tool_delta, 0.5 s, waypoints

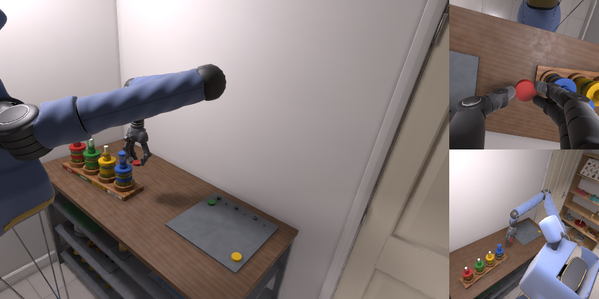R -356 691 1224, -2 100 1, -88 -2 47, 34, tips 0 -28 177, 15 29 178, -15 28 178. Base. Camera 951, 4 44 90, 99 -10 0

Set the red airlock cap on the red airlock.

R479694466499500500486t500509497i500492498m500493498 B500500500
